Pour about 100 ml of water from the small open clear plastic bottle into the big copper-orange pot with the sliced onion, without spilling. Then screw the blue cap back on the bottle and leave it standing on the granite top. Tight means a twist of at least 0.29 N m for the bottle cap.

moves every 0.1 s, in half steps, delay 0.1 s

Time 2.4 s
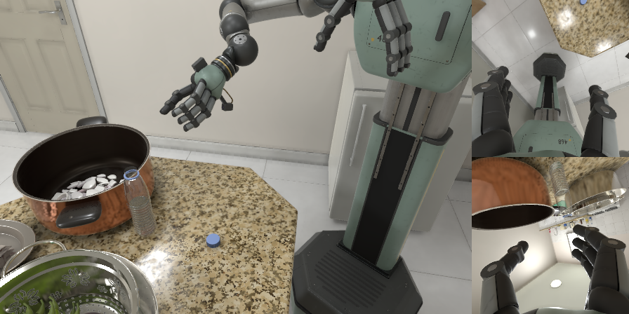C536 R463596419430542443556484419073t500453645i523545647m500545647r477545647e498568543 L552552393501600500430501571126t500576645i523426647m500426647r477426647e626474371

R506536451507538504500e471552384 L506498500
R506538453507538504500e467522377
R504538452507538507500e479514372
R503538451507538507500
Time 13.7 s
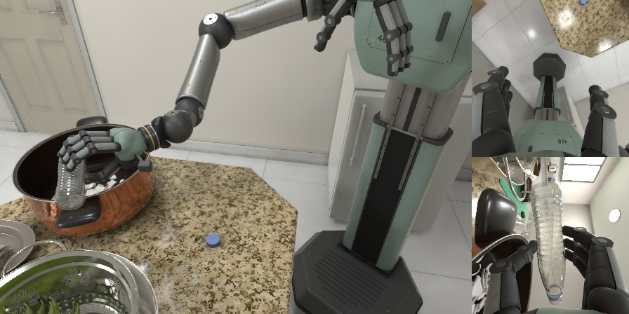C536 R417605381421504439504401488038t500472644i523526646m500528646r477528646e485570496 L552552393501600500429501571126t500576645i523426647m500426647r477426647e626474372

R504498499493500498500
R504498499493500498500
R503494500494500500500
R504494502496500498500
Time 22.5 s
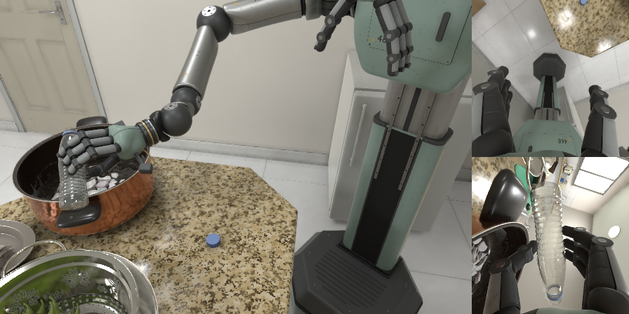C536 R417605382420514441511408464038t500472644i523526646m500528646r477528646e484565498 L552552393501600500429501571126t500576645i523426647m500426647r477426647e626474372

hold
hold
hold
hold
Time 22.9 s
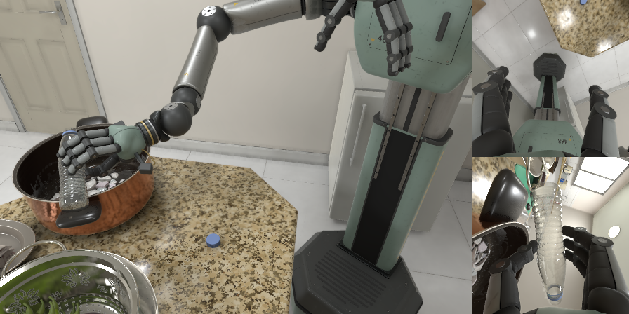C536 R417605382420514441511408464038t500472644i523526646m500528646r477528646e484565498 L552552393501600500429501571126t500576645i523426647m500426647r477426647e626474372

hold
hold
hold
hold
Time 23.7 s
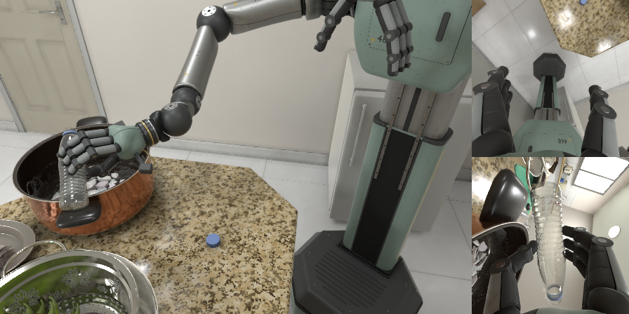C536 R417605382420514441511408464038t500472644i523526646m500528646r477528646e484565498 L552552393501600500429501571126t500576645i523426647m500426647r477426647e626474372

hold
hold
hold
hold
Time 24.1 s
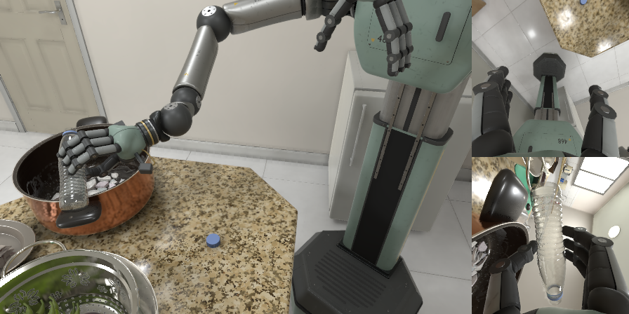C536 R417605382420514441511408464038t500472644i523526646m500528646r477528646e484565498 L552552393501600500429501571126t500576645i523426647m500426647r477426647e626474372

hold
hold
hold
hold
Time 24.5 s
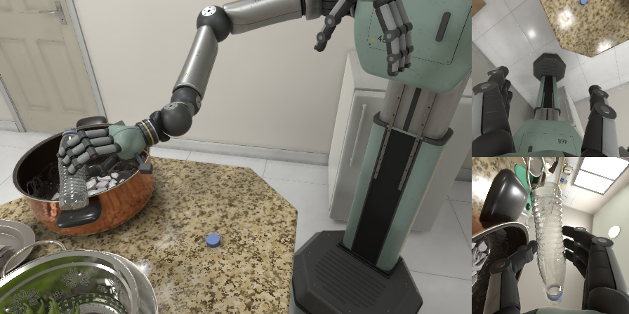C536 R417605382420514441511408464038t500472644i523526646m500528646r477528646e484565498 L552552393501600500429501571126t500576645i523426647m500426647r477426647e626474372

hold
hold
hold
hold
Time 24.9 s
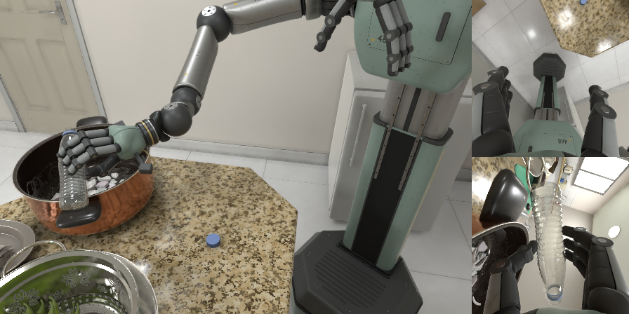C536 R417605382420514441511408464038t500472644i523526646m500528646r477528646e484565498 L552552393501600500429501571126t500576645i523426647m500426647r477426647e626474372

R506492497493500498500e499500490
R507490496483500497500e500502489
R506492495475500494500
R506496495472500491500
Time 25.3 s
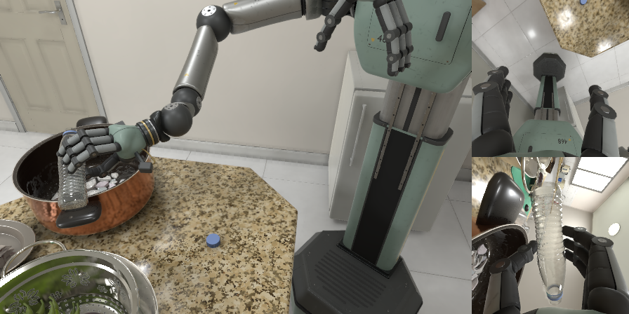C536 R417604382420511441510405469038t500472644i523526646m500528646r477528646e484565497 L552552393501600500429501571126t500576645i523426647m500426647r477426647e626474372

R504496496469500490500
R504498499471500492500
R503498500471500492500
R503498500471500492500
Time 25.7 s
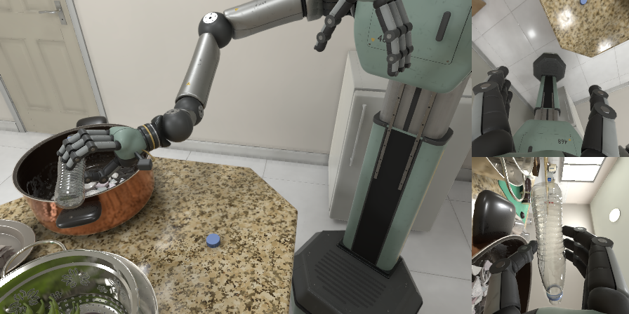C536 R418604381421504439502400491038t500472644i523526646m500528646r477528646e485570496 L552552393501600500429501571126t500576645i523426647m500426647r477426647e626474372

R503498500476500495500
R503496500483500497500
hold
R506496500497500500500
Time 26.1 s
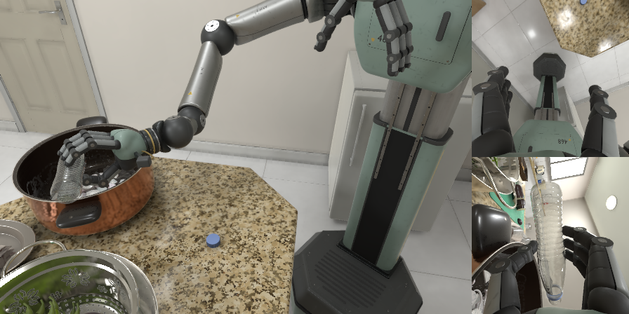C536 R417604381421497439497400509038t500472644i523526646m500528646r477528646e486574494 L552552393501600500429501571126t500576645i523426647m500426647r477426647e626474372

hold
R504498502501500501500
R503498500507500502500
R503498500511500503500
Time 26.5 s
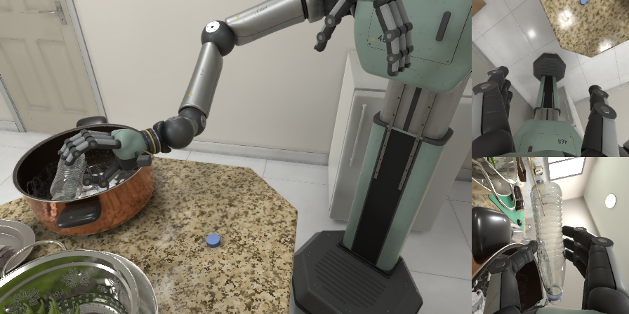C536 R418604381421496439497401510038t500472644i523526646m500528646r477528646e486575494 L552552393501600500429501571126t500576645i523426647m500426647r477426647e626474372

R504496499518500505500
R503496500525500506500e493476504
R503494503531500510500
R507494504532500511500
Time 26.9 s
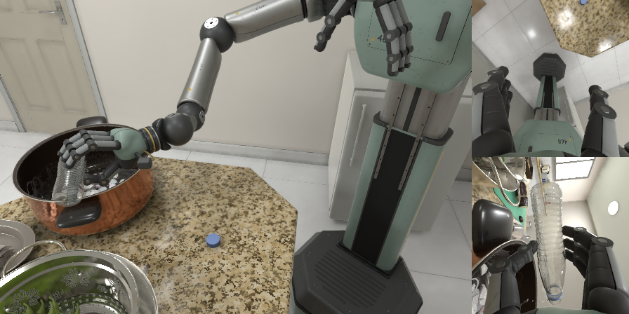C536 R418604380421502439501400497038t500472644i523526646m500528646r477528646e485571496 L552552393501600500429501571126t500576645i523426647m500426647r477426647e626474372

R525492509524498508500
R543486517515496508500
R552484523517494512500e496480528
R554484526521492516500e496476531
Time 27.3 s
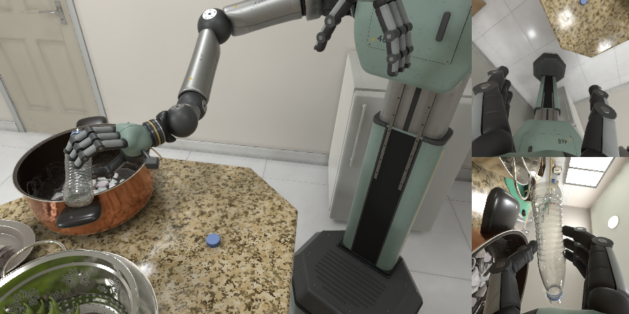C536 R422603383422507438508403478038t500472644i523526646m500528646r477528646e484567500 L552552393501600500429501571126t500576645i523426647m500426647r477426647e626474372

R553488524525488518500e498478532
R550494524529488519500e499482531
R546496526528488521500e500482530
R546500526526488519500
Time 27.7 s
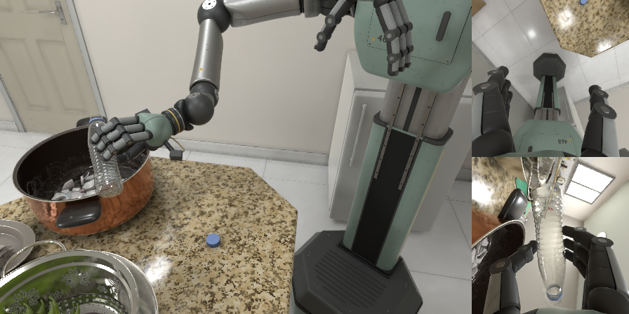C536 R433601388425509434523411461038t500472644i523526646m500528646r477528646e484562508 L552552393501600500429501571126t500576645i523426647m500426647r477426647e626474372

R546502528526488519500
R547504530528488521500
R544506530528488521500
R543510531529488519500
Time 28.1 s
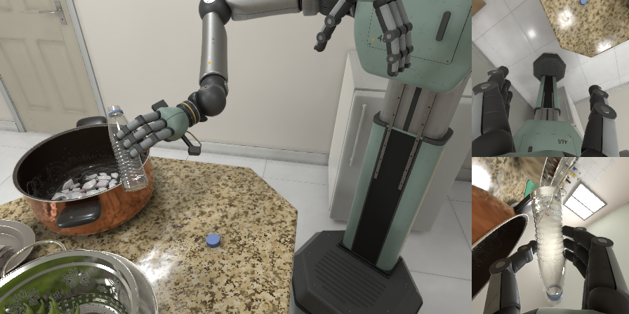C536 R443602395430512430540425447038t500472644i523526646m500528646r477528646e484559516 L552552393501600500429501571126t500576645i523426647m500426647r477426647e626474371

R541512532529488519500
R540514531526488519500e506488527
R540514531526488519500
R539514532528486518500
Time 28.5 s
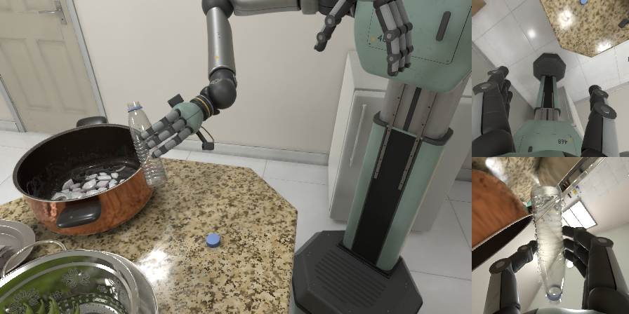C536 R452605402435518426555444438038t500472644i523526646m500528646r477528646e486557523 L552552393501600500429501571126t500576645i523426647m500426647r477426647e626474372

R539514532528486518500
R540514531528488518500
R540518531529488519500
R537522531529486519500
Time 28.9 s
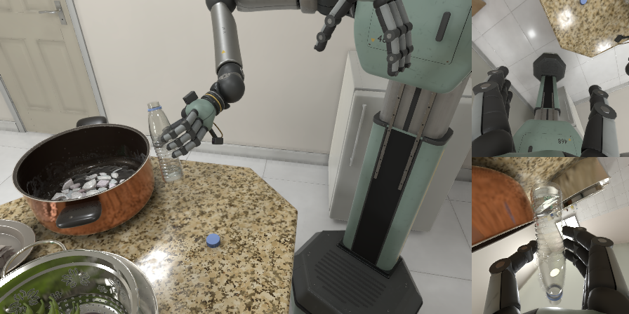C536 R460609409439525425568467434038t500472644i523526646m500528646r477528646e489555531 L552552393501600500429501571126t500576645i523426647m500426647r477426647e626474372

R536528529528486518500
R533532527526488516500
R530542524522490515500
R525550518517492512500
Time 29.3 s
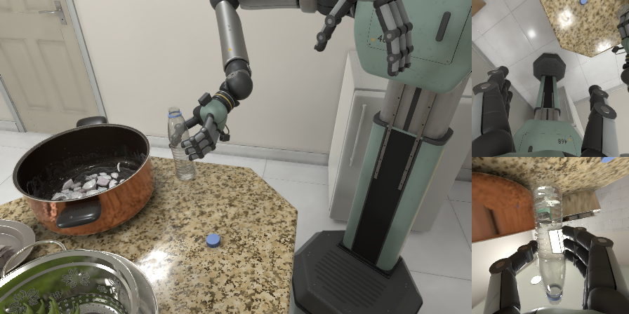C536 R467615415443532425577491437038t500472644i523526646m500528646r477528646e491555536 L552552393501600500429501571126t500576645i523426647m500426647r477426647e626474372

R518556511511496506500
R510552505e496530481
R504540502e499532484
R504528502e499522487
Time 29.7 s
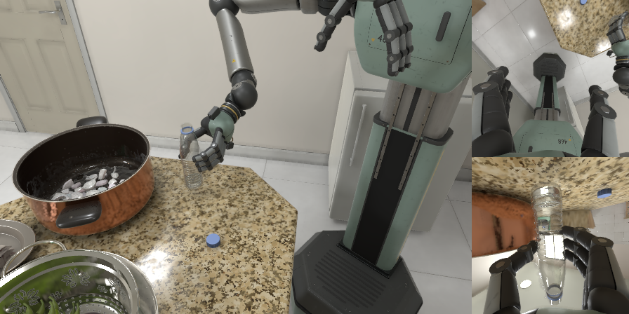C536 R470627418444536426580501440038t500472644i523526646m500528646r477528646e490560534 L552552393501600500429501571126t500576645i523426647m500426647r477426647e626474372

R504512502e500512494
R503500500e500504497
R503498500
hold
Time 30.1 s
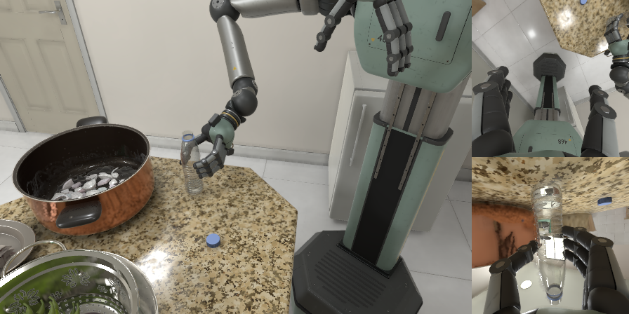C536 R471631418443536426580500440038t500472644i523526646m500528646r477528646e491563532 L552552393501600500429501571126t500576645i523426647m500426647r477426647e626474372

hold
hold
hold
hold
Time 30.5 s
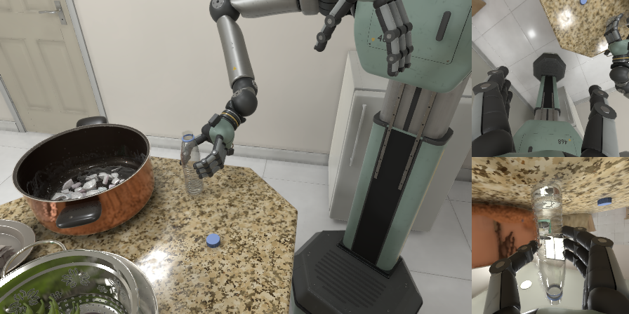C536 R471631418444536426580500440038t500472644i523526646m500528646r477528646e491563532 L552552393501600500429501571126t500576645i523426647m500426647r477426647e626474371

hold
hold
hold
hold
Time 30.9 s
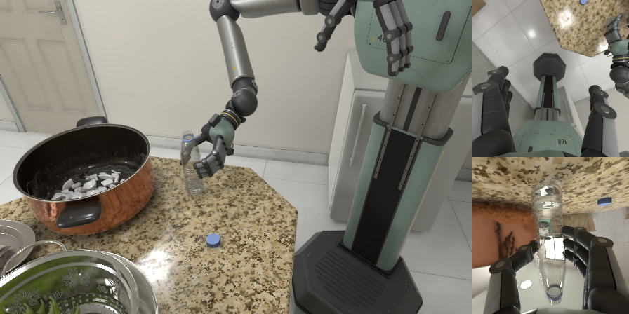C536 R471631418444536426580500440038t500472644i523526646m500528646r477528646e491563532 L552552393501600500429501571126t500576645i523426647m500426647r477426647e626474371

hold
hold
hold
hold
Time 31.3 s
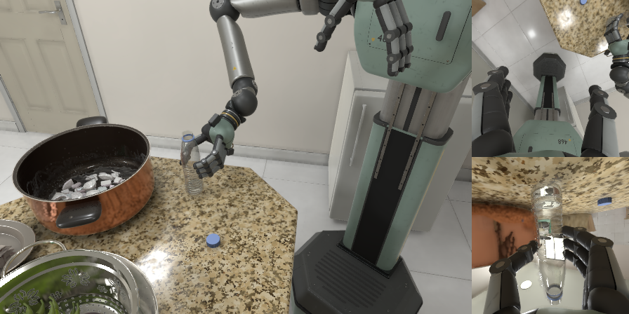C536 R471631418444536426580500440038t500472644i523526646m500528646r477528646e491563532 L552552393501600500429501571126t500576645i523426647m500426647r477426647e626474371

hold
hold
hold
hold
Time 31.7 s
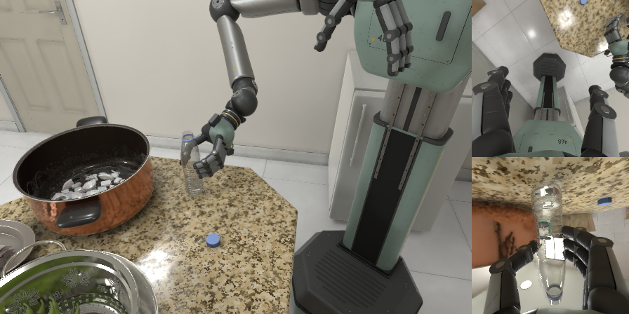C536 R471631418444536426580500440038t500472644i523526646m500528646r477528646e491563532 L552552393501600500429501571126t500576645i523426647m500426647r477426647e626474371

hold
hold
hold
R503500500
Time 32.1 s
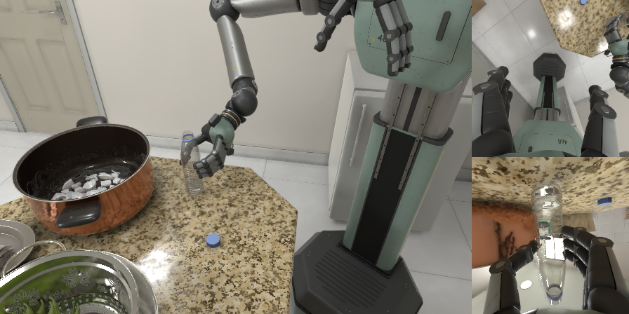C536 R471631418444536426580500440038t500472644i523526646m500528646r477528646e491563532 L552552393501600500429501571126t500576645i523426647m500426647r477426647e626474371

R503502500
R503504500
hold
R503502500
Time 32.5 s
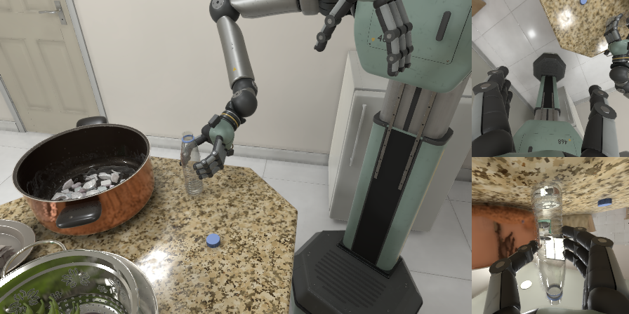C536 R470632418444536426580500440038t500472644i523526646m500528646r477528646e490563532 L552552393501600500429501571126t500576645i523426647m500426647r477426647e626474371

hold
R506500500
R506502500
hold
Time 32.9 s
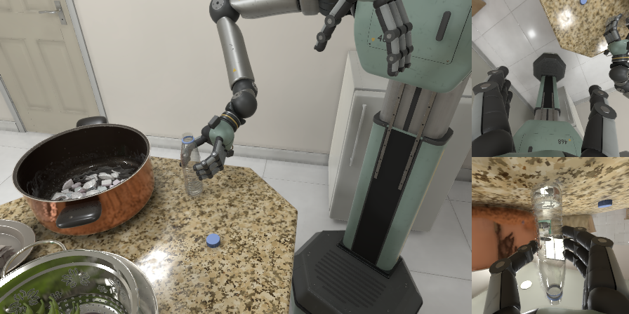C536 R470632418443536426580500440038t500472644i523526646m500528646r477528646e490563532 L552552393501600500429501571126t500576645i523426647m500426647r477426647e626474371

R503498500
hold
hold
hold
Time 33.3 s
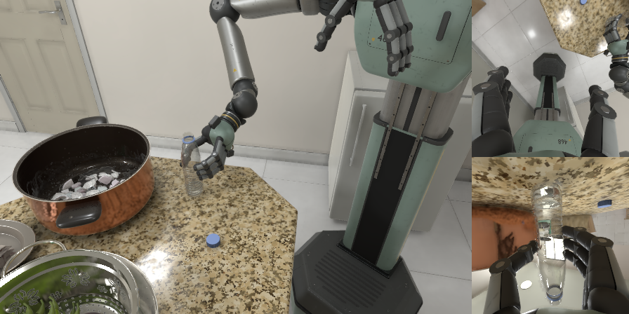C536 R471632418443536426580500440038t500472644i523526646m500528646r477528646e490563532 L552552393501600500429501571126t500576645i523426647m500426647r477426647e626474371

hold
hold
hold
hold
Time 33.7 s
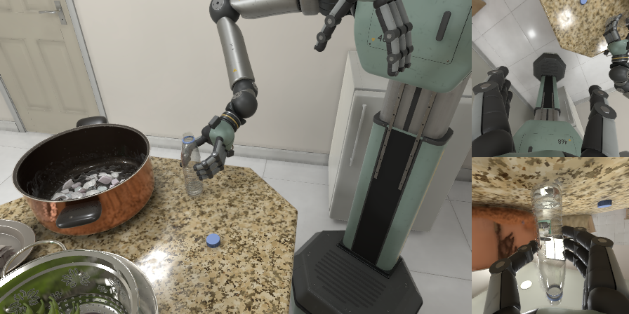C536 R471632418443536426580500440038t500472644i523526646m500528646r477528646e490563532 L552552393501600500429501571126t500576645i523426647m500426647r477426647e626474371

hold
Rt500515496
hold
hold
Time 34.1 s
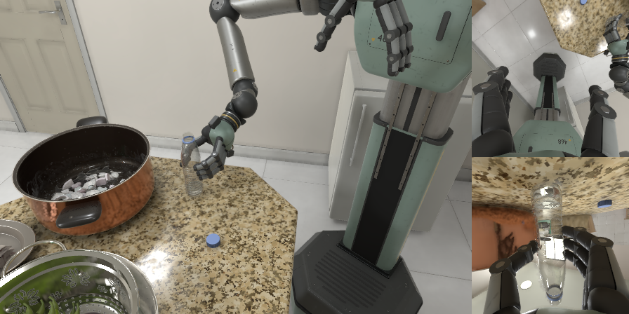C536 R471632418443536426580500440038t500472644i523526646m500528646r477528646e490563532 L552552393501600500429501571126t500576645i523426647m500426647r477426647e626474371

hold
hold
hold
hold
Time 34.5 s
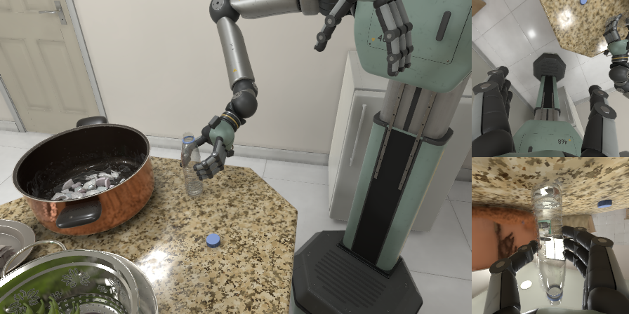C536 R471632418443536426580500440037t500472644i523526646m500528646r477528646e490563532 L552552393501600500429501571126t500576645i523426647m500426647r477426647e626474371

hold
hold
hold
hold
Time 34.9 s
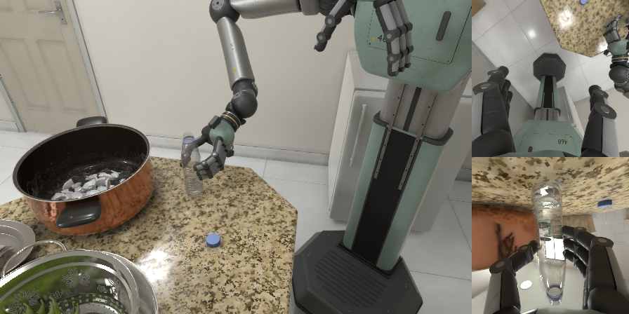C536 R471632418443536426580500440037t500472644i523526646m500528646r477528646e490563532 L552552393501600500429501571126t500576645i523426647m500426647r477426647e626474371

hold
hold
hold
hold
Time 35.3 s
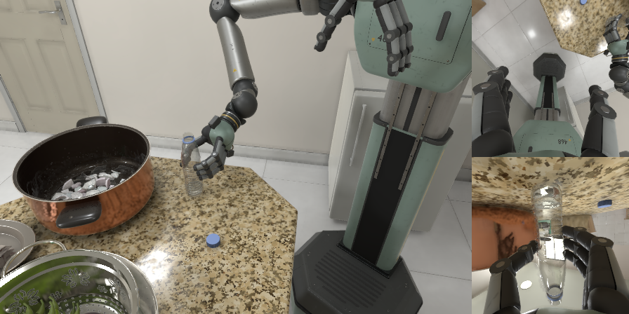C536 R471632418443536426580500440037t500472644i523526646m500528646r477528646e490563532 L552552393501600500429501571126t500576645i523426647m500426647r477426647e626474371

hold
hold
hold
hold
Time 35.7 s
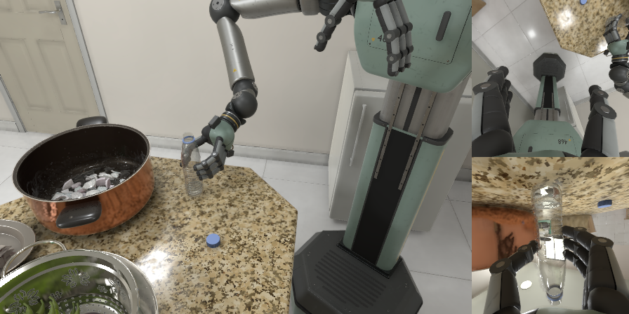C536 R471632418443536426580500440037t500472644i523526646m500528646r477528646e490563532 L552552393501600500429501571126t500576645i523426647m500426647r477426647e626474371

hold
hold
hold
hold
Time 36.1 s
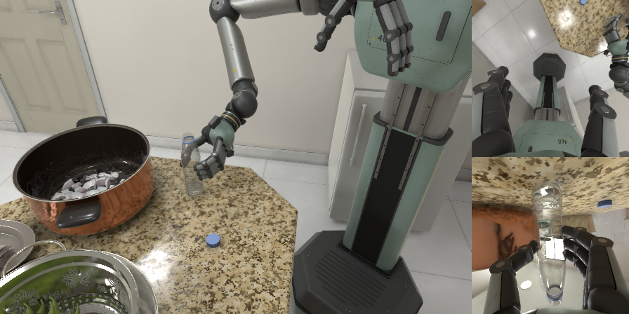C536 R471632418443536426580500440037t500472644i523526646m500528646r477528646e490563532 L552552393501600500429501571126t500576645i523426647m500426647r477426647e626474371

hold
hold
hold
hold
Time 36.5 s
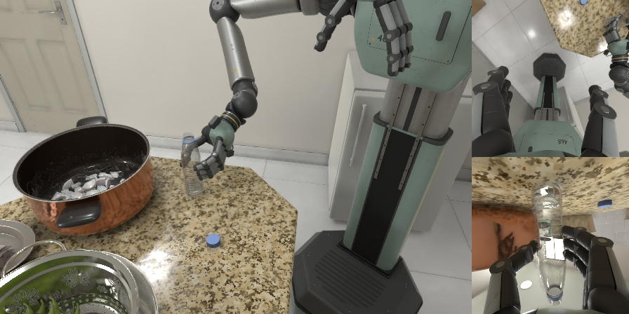C536 R471632418443536426580500440037t500472644i523526646m500528646r477528646e490563532 L552552393501600500429501571126t500576645i523426647m500426647r477426647e626474371

hold
hold
hold
hold
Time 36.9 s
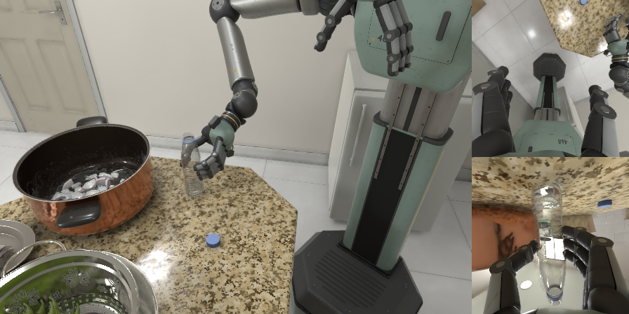C536 R471632418443536426580500440037t500472644i523526646m500528646r477528646e490563532 L552552393501600500429501571126t500576645i523426647m500426647r477426647e626474371

hold
hold
hold
hold
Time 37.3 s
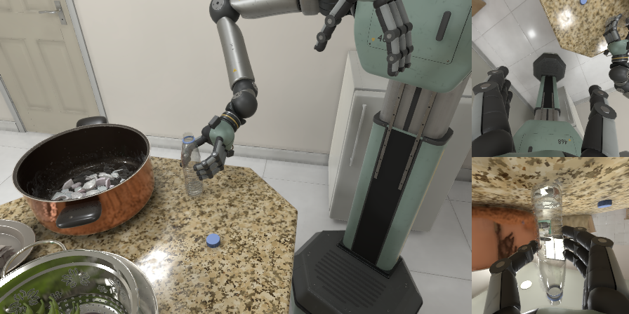C536 R471632418443536426580500440037t500472644i523526646m500528646r477528646e490563532 L552552393501600500429501571126t500576645i523426647m500426647r477426647e626474371

hold
hold
hold
hold
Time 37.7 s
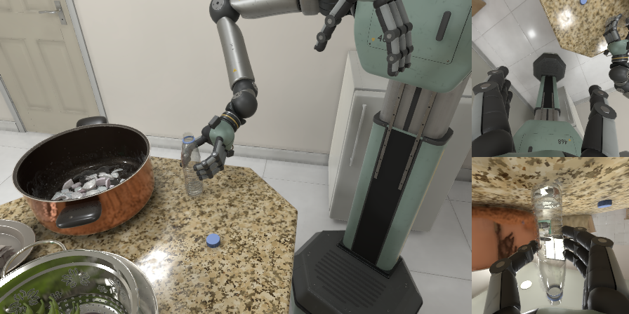C536 R471632418443536426580500440037t500472644i523526646m500528646r477528646e490563532 L552552393501600500429501571126t500576645i523426647m500426647r477426647e626474371

hold
hold
hold
hold
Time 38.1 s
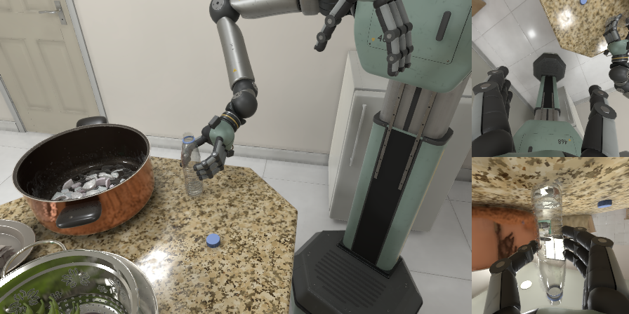C536 R471632418443536426580500440037t500472644i523526646m500528646r477528646e490563532 L552552393501600500429501571126t500576645i523426647m500426647r477426647e626474371

hold
hold
hold
hold
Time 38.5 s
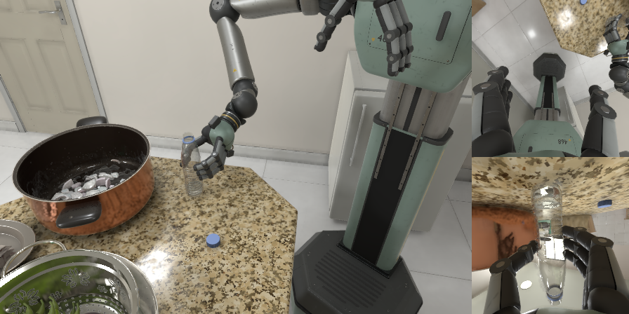C536 R471632418443536426580500440037t500472644i523526646m500528646r477528646e490563532 L552552393501600500429501571126t500576645i523426647m500426647r477426647e626474371

hold
hold
hold
hold
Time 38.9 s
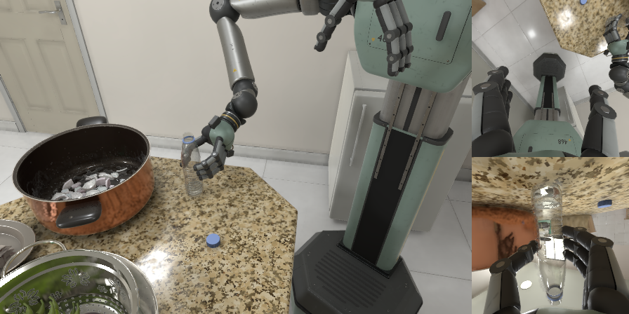C536 R471632418443536426580500440037t500472644i523526646m500528646r477528646e490563532 L552552393501600500429501571126t500576645i523426647m500426647r477426647e626474371

hold
hold
hold
hold
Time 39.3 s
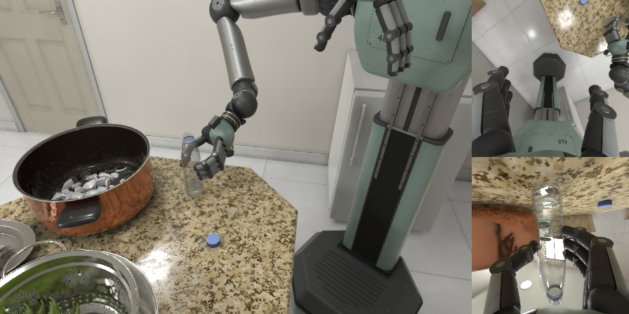C536 R471632418443536426580500440037t500472644i523526646m500528646r477528646e490563532 L552552393501600500429501571126t500576645i523426647m500426647r477426647e626474371

hold
hold
hold
hold
